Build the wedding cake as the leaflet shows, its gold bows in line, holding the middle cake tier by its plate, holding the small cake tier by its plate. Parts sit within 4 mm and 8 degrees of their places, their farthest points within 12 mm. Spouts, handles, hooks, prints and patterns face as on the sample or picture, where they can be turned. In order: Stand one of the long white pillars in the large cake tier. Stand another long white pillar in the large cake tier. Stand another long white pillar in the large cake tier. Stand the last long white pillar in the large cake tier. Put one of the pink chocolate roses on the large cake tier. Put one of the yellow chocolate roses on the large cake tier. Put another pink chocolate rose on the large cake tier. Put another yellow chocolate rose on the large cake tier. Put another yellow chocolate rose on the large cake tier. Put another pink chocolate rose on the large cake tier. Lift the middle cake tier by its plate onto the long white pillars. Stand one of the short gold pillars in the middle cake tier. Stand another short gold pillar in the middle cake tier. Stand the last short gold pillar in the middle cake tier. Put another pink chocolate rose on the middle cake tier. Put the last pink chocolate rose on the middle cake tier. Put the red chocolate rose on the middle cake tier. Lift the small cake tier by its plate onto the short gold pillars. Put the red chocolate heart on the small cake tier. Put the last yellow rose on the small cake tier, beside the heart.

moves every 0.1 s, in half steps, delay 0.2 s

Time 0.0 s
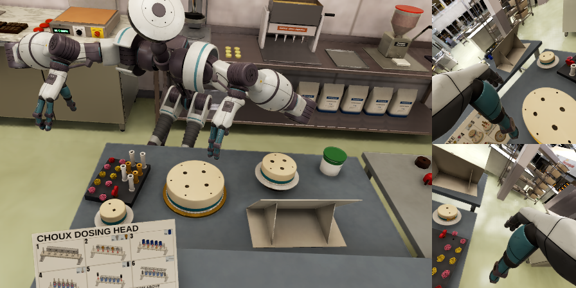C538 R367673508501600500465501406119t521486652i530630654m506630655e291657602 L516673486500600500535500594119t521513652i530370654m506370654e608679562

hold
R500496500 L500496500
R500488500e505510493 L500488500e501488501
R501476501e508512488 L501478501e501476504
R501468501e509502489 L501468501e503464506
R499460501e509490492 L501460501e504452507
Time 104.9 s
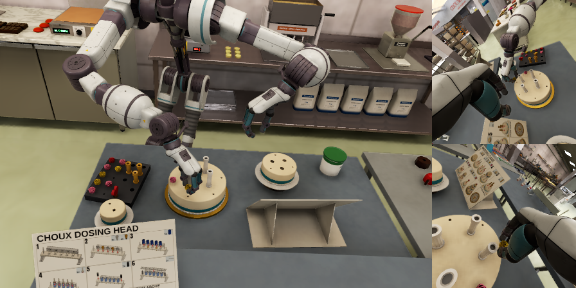C538 R491718473500600501570500429017t522538653i530575655m506575655e377648552 L549661492500600500591500541028t521466653i530418655m506418655e618633597

R500532500
R500526500
R500518500
R499514501
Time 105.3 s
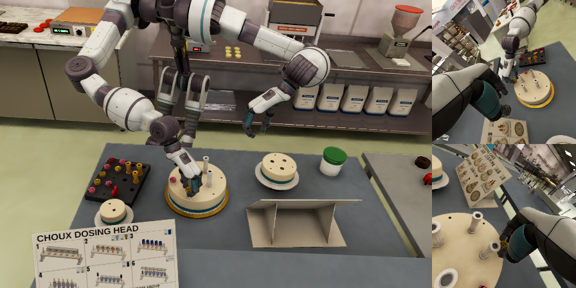C538 R491722473500600501570500429017t522538653i530576655m506575655e378650553 L549661492500600500591500541028t521466653i530418655m506418655e618633598

R499510501
hold
Rt501509498i499495498m500495498
R500504500t501510498i499494498
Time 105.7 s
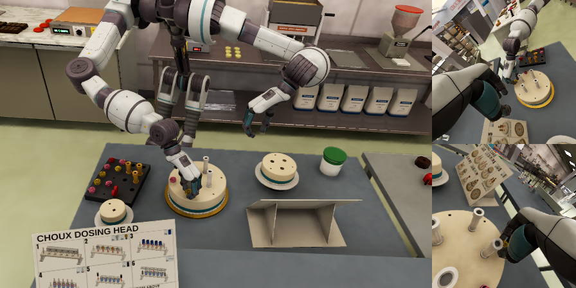C538 R491725473500600501570500429017t521538653i530576655m506575655e378652554 L549661492500600500591500541028t521466653i530418655m506418655e618633597

Rt501511497
R500508500t502516495i500491497m501493497
R500514500t502518495i500490497
R500518500
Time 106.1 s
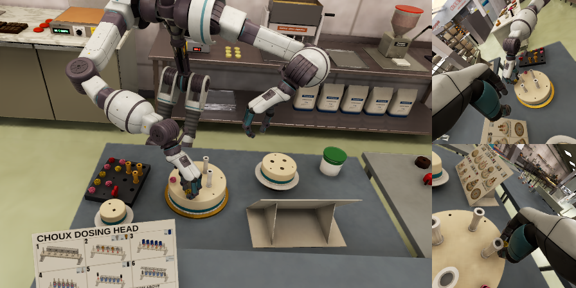C538 R491725473500600501570500429016t521538653i529575654m505575655e378652554 L549661492500600500591500541028t521466653i530418655m506418655e618633597

R500520500
R500522500
R500522500
R500520500
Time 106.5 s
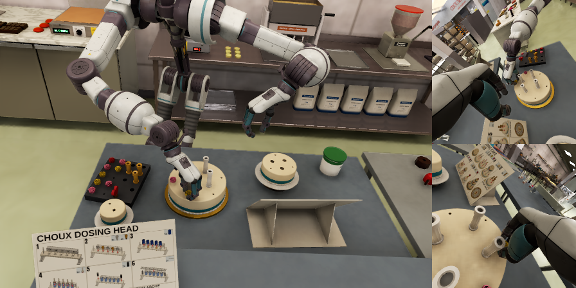C538 R491727473500600501570500429015t522539653i530575654m506575655e379653554 L549661492500600500591500541028t521466653i530418655m506418655e618633597

Re500502500
hold
hold
hold
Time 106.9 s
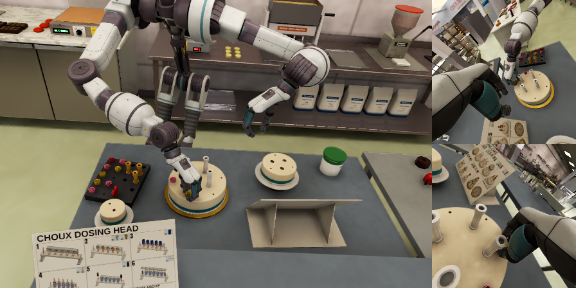C538 R491728473500600500570500429015t522539653i530574654m506574654e379654554 L549661492500600500591500541028t521466653i530418655m506418655e618633597

Rt501517495
R499510499t501508498i500496499m500497499
R499506499t500499500i500500501m500499500
R499506499i500501500m500501500
hold
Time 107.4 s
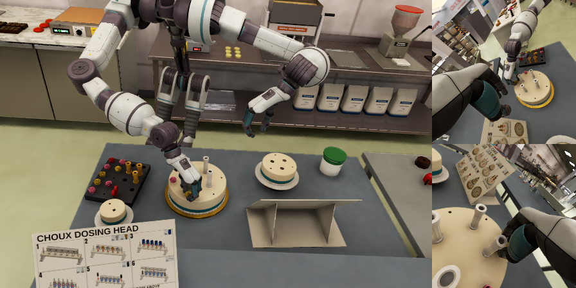C538 R491728473500600500570500429016t522538653i530574654m506575654e379653554 L549661492500600500591500541028t521466653i530418655m506418655e618633597

R497502500t500500499i500502500m500501500
R497496500500502500500t500499500i500502500m500502500
R497476500t500495500i500507500m500506500
R489454502500506500500t500494501i499508500m500508500
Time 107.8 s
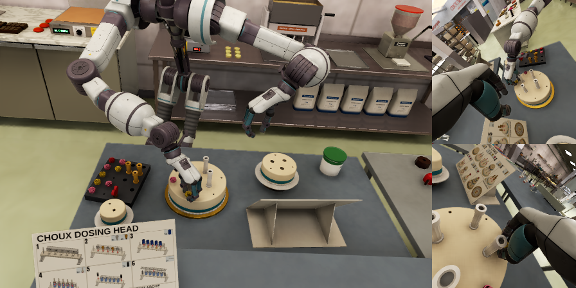C538 R491728473500600501570500429019t522536653i530576654m506577655e379653554 L549661492500600500591500541028t521466653i530418655m506418655e618633597

R456450510500516500500t500497500m500505500e450478507
R421466523500526500500i500502500e422488522
R400482526500530500500t500501500i500499500e409500534
R395496527501530499500m500499500e413510541
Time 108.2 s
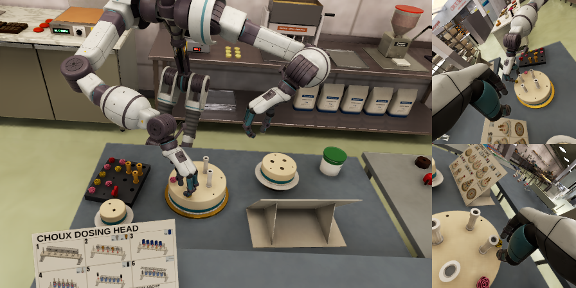C538 R485720475500600500564500423031t522532653i530584655m506584655e373650554 L549661492499600500591500541028t521466653i530418655m506418655e618633597

R397504526501530499500e418512544
R400508526501530501500e424512547
R398512527501530501500e428514549
R398512527501528501500e432512550
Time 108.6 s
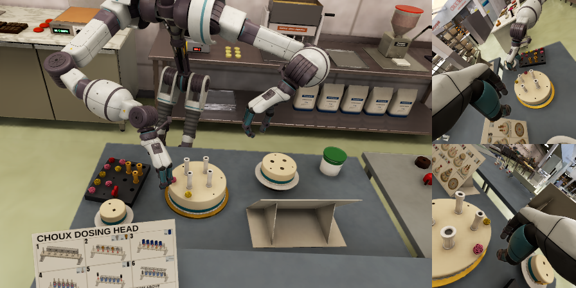C538 R463719481501600500545500411030t522533653i530583655m506583655e354652563 L549661492500600500591500541028t521466653i530418655m506418655e618633598

R398514527501528501500e435512553
R397514526501530501500e439510555
R397516526501530501500e442510555
R398518527501530501500e445510555
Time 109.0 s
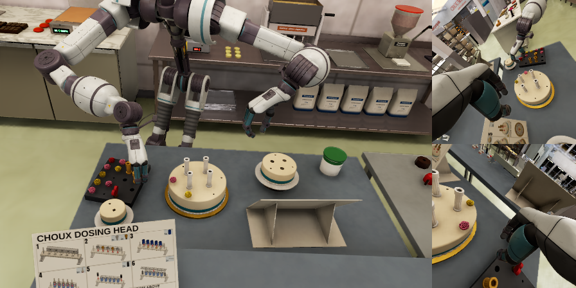C538 R441721486501600500524500403030t522533653i530583655m506583655e339655574 L549661492500600500591500541028t521466653i530418655m506418655e618633598

R400518526501530501500e448508555
R401514525501530501500e453504556
R418512523501524501500e462502548
R437510517500518500500e473500535
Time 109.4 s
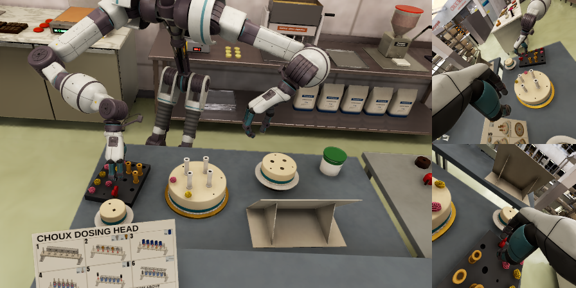C538 R418724492501600500502500400030t522533653i530583655m506583655e326657586 L549661492500600500591500541028t521466653i530418655m506418655e618634598

R467508508500510500500
hold
R500502500
hold
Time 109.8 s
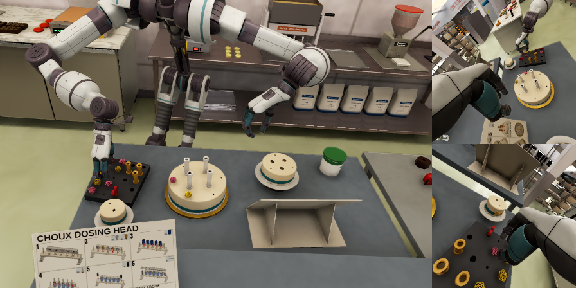C538 R407726495501600500491500400030t522533653i530583655m506583655e320657595 L549661492500600500591500541028t521466653i530418655m506418655e618633598

hold
hold
R500518500
R501540499
R501560501
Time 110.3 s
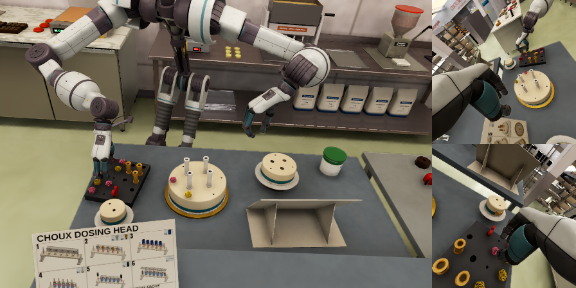C538 R407726495501600501491501400030t522533653i530583655m506583655e320657595 L549661492500600500591500541028t521466653i530418655m506418655e618633598

R500562500e512526505
R501554501e510520502
R500536500499500501500
R500520500
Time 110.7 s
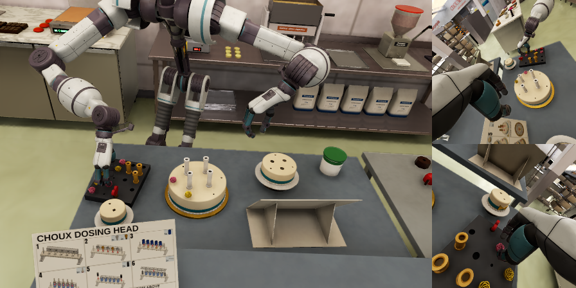C538 R407737495501600501491501400030t522533653i530583655m506583655e322662596 L549661492500600500591500541028t521466653i530418655m506418655e618633597

R500506500
hold
hold
Rt500502500i500499500m500498500
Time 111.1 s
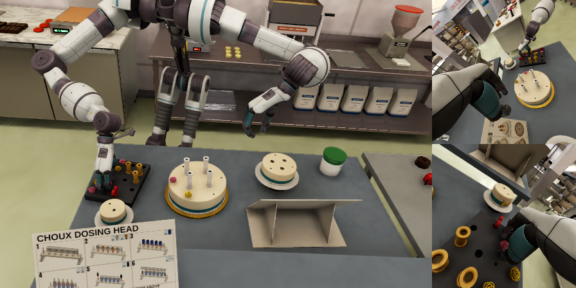C538 R407742495500600500491500400030t522533653i530583655m506583655e323664596 L549661492500600500591500541028t521466653i530418655m506418655e618633597

Rt500505500i500495500m500495500
Rm500495500
Rt500504500i500495500m500495500
Rt500504500i500495500m500495500
Rt500499500i500495500m500494500
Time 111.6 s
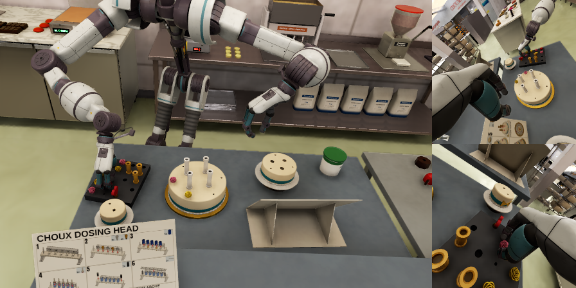C538 R407742495500600500491500400021t522537653i530578655m506578655e323664596 L549661492500600500591500541028t521466653i530418655m506418655e618633597

Rt500502499i500499499m500499499
Rt500507498i500498499m500499499
Rt500512497i500496498m500499498
Rt500512497i500494498m501497498
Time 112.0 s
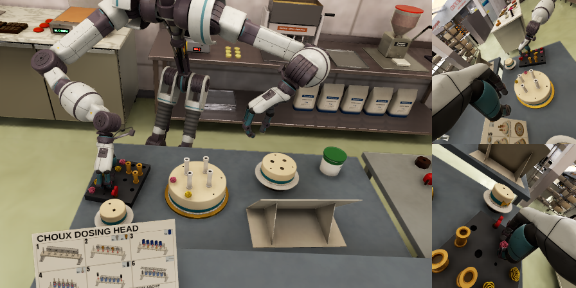C538 R407742495500600500491500400018t522536653i530575654m505575655e323664596 L549661492500600500591500541028t521466653i530418655m506418655e618633597

R500496500m501496498
R500476500t501508498i500495499
R503452497500496500500t501506499i500497499m500497499
R523434487500486500500e496464477
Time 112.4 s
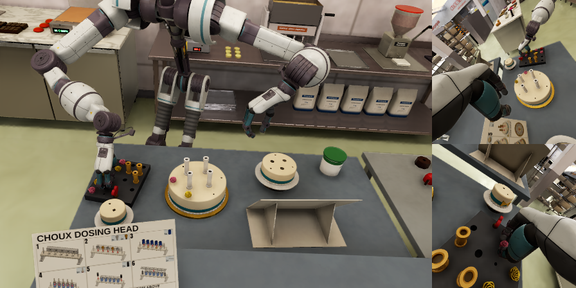C538 R407742495500600500491500400016t522539653i530575654m506576654e323664596 L549661492500600500591500541028t521466653i530418655m506418655e618633597

R549430477501476499500e508456458
R571438465500470500500t500507498i499496499e523462445
R580454460500470500500e536472438
R587466456501470499500e546478437
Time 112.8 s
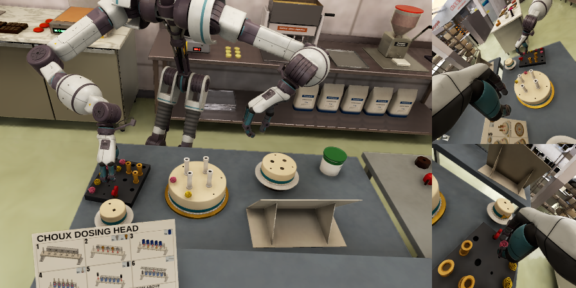C538 R414728492501600500503500400017t522539653i530576654m506576654e323658591 L549660492500600500591500541028t521466653i530418655m506418655e618633597

R589468455500470500500i500495499m500496499e551478437
R589474458500470500500t501508498e555480439
R591476461500470500500t501509497i500494498e558480442
R594476464499470499500e561480445
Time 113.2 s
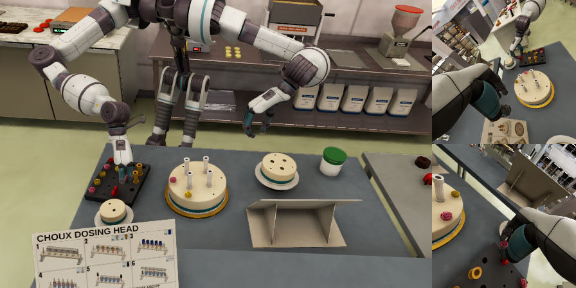C538 R433720482500600501526501403016t522539653i530576654m505576654e332652578 L549661492500600501591500541028t521466653i530418655m506418655e618633597

R595474468499470499500t500509498e562480449
R595478476500470497500e563482451
R597474479499470499500e566480454
R598476487499470499500e567484458
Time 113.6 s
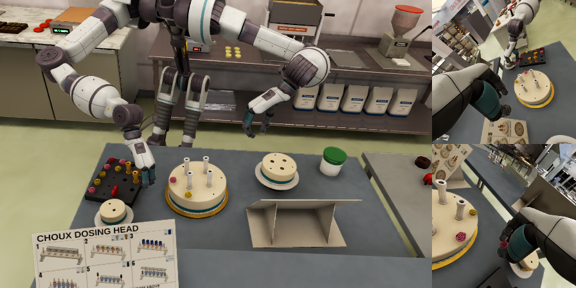C538 R453715475500600501547501412016t522539653i530575654m505576655e346648566 L549661492500600501591500541028t521466653i530418655m506418655e618633597

R599474494499470499500e567484461
R599478502500472500500e568486465
R600478507500472500500e571486468
R600476509499470499500t500508498i500495499e571488471
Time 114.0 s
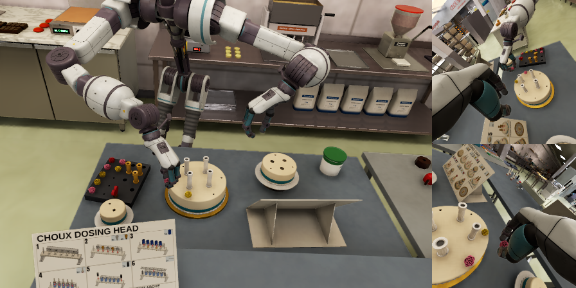C538 R474710473500600501565500424016t522539653i530575654m505576655e360643556 L549661492500600501591500541028t521466653i530418655m506418655e618633597

R598480514499470499500t500506498i500497499e572492475
R600490515500470500500e578496478
R600500515500470500500e583502482
R593526516501470499500t500507499i499496499e583518490
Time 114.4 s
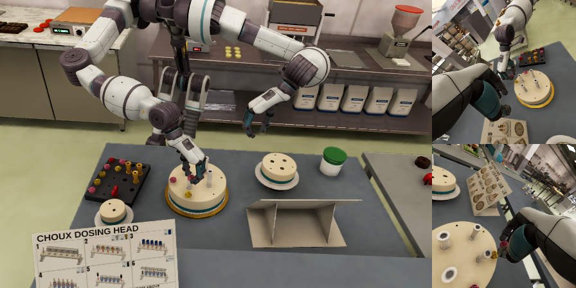C538 R496706475500600500580500440016t522539653i530575654m505576655e376641550 L549661492500600501591500541028t521466653i530418655m506418655e618633597

R579546512500472497500t500508498i499495498
R549556507499476499500t501510498
R521552505499482499500m501496498
R504532502
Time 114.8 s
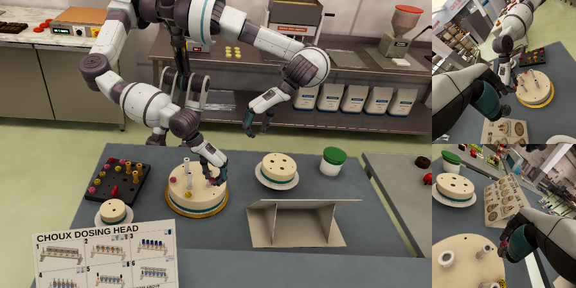C538 R515712478500600501591500459016t522539653i530575654m505576655e394644547 L549661492500600501591500541028t521466653i530418655m506418655e618633597

R501512501500498500500t500509498i500494499
Rt500506499i500496500m500497499
hold
R500502500t500506498
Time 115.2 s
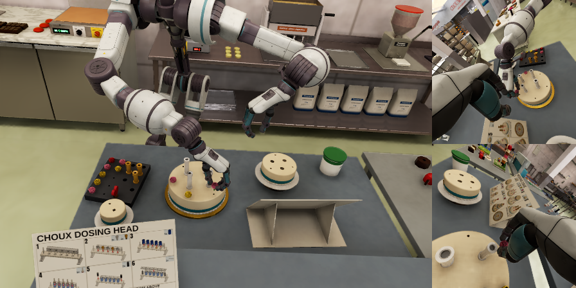C538 R516718478500600501594500465016t522539653i530575654m506576654e399649549 L549661492500600500591500541028t521466653i530418655m506418655e618633597

R499514499
R497528500
R499532501
R501524501
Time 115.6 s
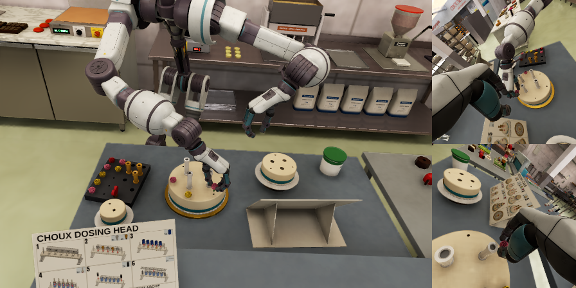C538 R516720478500600501593500464016t522539653i530575655m505576654e399649549 L549661492500600500591500541028t521466653i530418655m506418655e618633597

R500516500
R500510500e500500500
R497506500e499496499
R499504499t499507498i500496498
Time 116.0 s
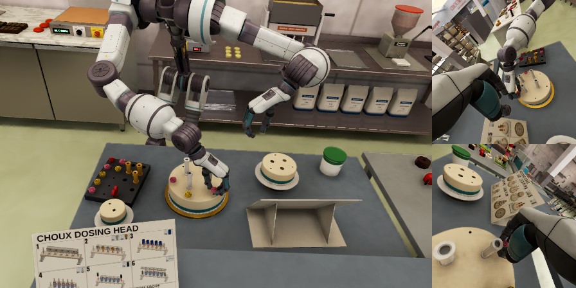C538 R516725478500600501593500465016t522539653i530575655m505576654e400652550 L549661492500600500591500541028t521466653i530418655m506418655e618633597

R499504499t500508498i500495498m501496499
Rt500509498i500494498
Rt500511497i499493498m501495498
R500508500t501515495i499491497m500493497
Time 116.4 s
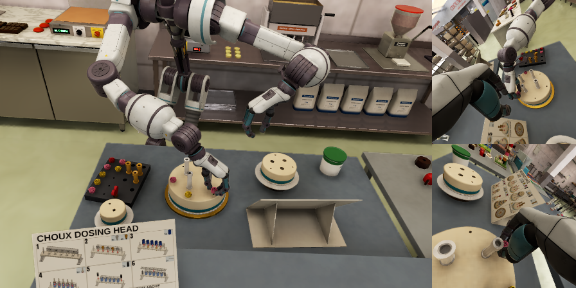C538 R516725478500600501593500464016t522539653i530575654m506576655e400652550 L549661492500600500591500541028t521466653i530418655m506418655e618633597

R500514500t501516495
R499518499i500491497
R499520499
R500522500
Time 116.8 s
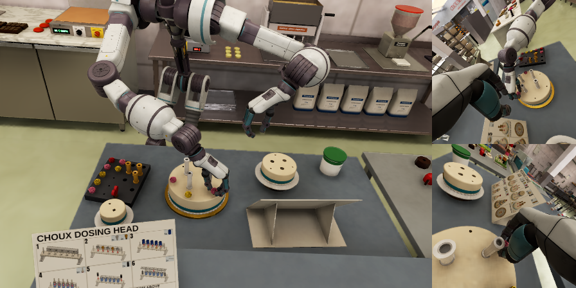C538 R516726478500600501593500464015t522540652i530575654m505576654e401652550 L549661492500600500591500541028t521466653i530418655m506418655e618633597

R499520501i499491497
R497516500
hold
hold
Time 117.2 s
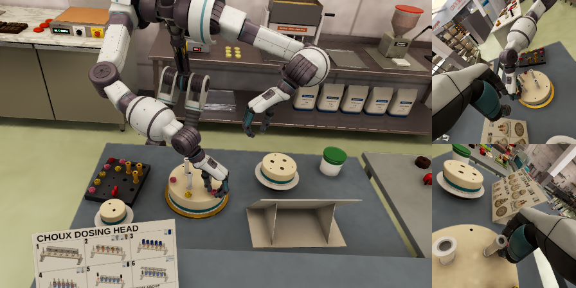C538 R516728479501600500593500464014t522540652i530574654m505575654e401654551 L549661492500600500591500541028t521466653i530418655m506418655e618633597

R499510499t500512497i500494498m501496499
R499506499t500504499i500498499m500498499
R499504499t500499500i500501500m500501500
hold
R499502499i500501500m500501500
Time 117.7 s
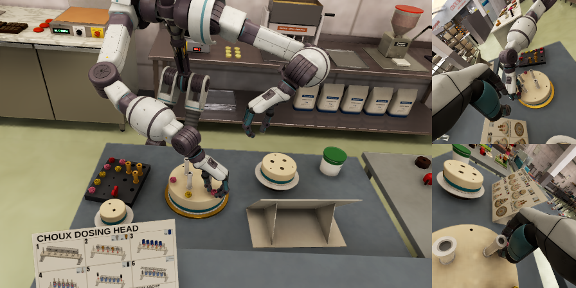C538 R516728479500600500593500465016t522539653i530575654m505576654e401654551 L549661492500600500591500541028t521466653i530418655m506418655e618633597

R499496499t500499500i500501500m500501500
R499476499t500497500i500503500m500503500
R497450500t500496500i500504500m500504500e484470488
R490422501500502500500e470456484
R479408500500504500500i500503500m500503500e460452485
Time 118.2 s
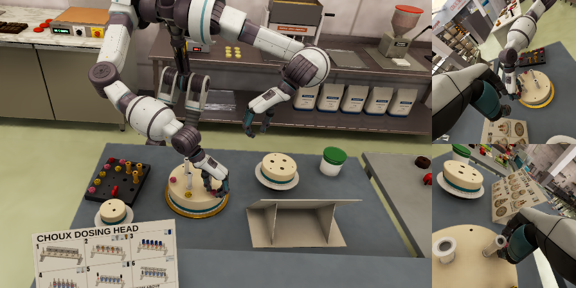C538 R516726478500600501593500464020t522537653i530577654m505578654e401653550 L549661492500600500591500541028t521466653i530418655m506418655e618633597

R456412499500506500500t499499500i500503500e444456491
R434430498501506499500i500502501e428464498
R414456497501506499500t499499501
R401478498i499501500m501501500
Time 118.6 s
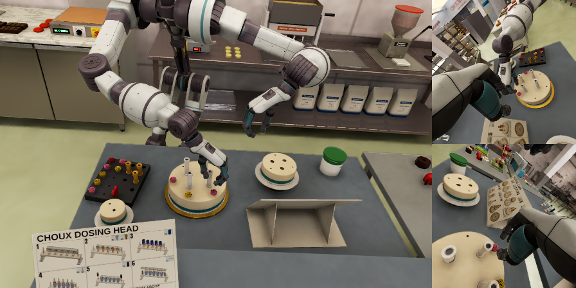C538 R511708478500600500592500462027t522534653i530581654m505582654e392643548 L549661492500600500591500541028t521466653i530418655m506418655e618633598

R397498496501504501500
R397512499503506500500e419502527
R399520502503506500500e419504530
R399524505500506500500e420508534
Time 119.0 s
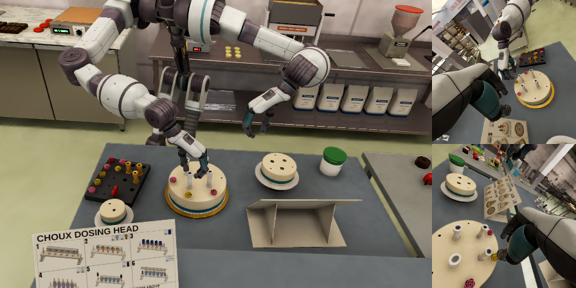C538 R491702478500600500591499459030t521533653i530583654m506583654e373641551 L549661492500600500591500541028t521466653i530418655m506418655e618633598

R400528512501506501500e422512538
R399524516501504501500e423508543
R400526523501504501500e423510546
R404526528500506500500e424510550
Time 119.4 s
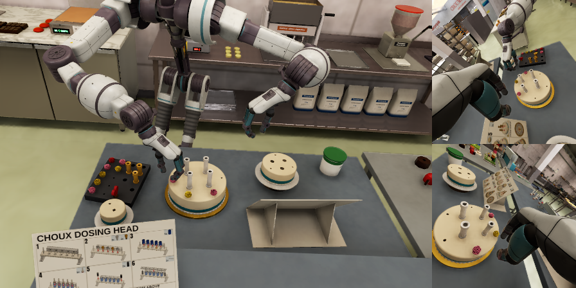C538 R469707479501600500589499454030t521533654i529583654m506583654e356642558 L549661492500600500591500541028t521466653i530418655m506418655e618633598

R405526532501506499500e427508553
R405522532501506499500e429504556
R406526536501506501500e432506559
R406526539501504501500e433506560
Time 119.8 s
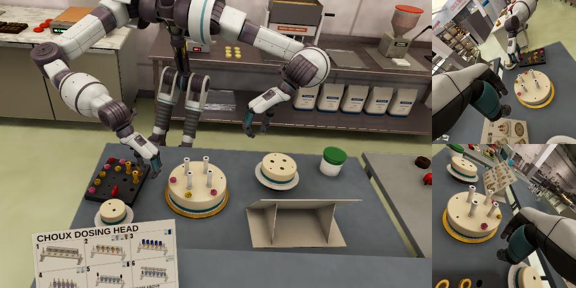C538 R448712485501600500587499451030t521533654i529583654m506583654e339644569 L549661492499600500591500541028t521466653i530418655m506418655e618633598

R407526541501504501500e436504563
R409524542500506500500e439500566
R410522544500506500500e441498569
R410526546503506500500e443500571
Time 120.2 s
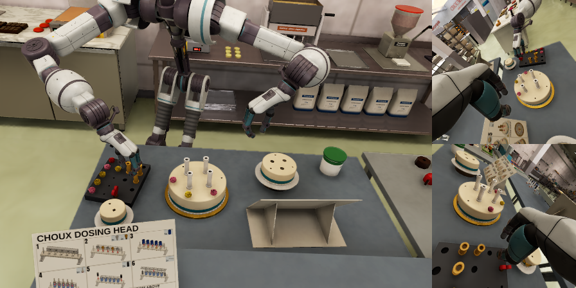C538 R427718493500600500585500447030t521533654i529583654m506583654e324645582 L549661492500600500591500541028t521466653i530418655m506418655e618633598

R411526548503506500500e447500572
R415524547e451496571
R429516540500504500500e460492560
R447516531
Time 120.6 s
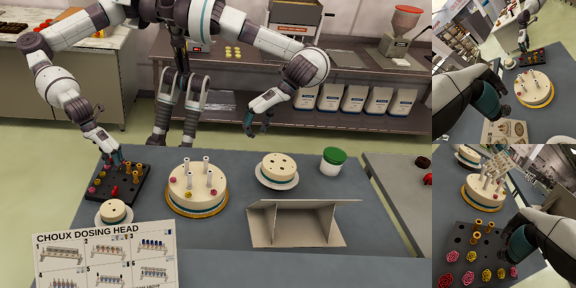C538 R408723503501600500583500444030t521533654i529583654m506583654e312645598 L549661492500600500591500541028t521466653i530418655m506418655e618634598

R471508516
hold
hold
hold
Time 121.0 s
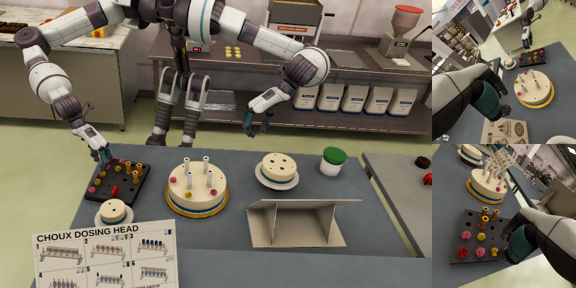C538 R396726509501600500582499442030t521533654i529583654m506583654e305644608 L549661492500600500591500541028t521466653i530418655m506418655e618633597

R500520500
R499542501
R501560501
R501562499
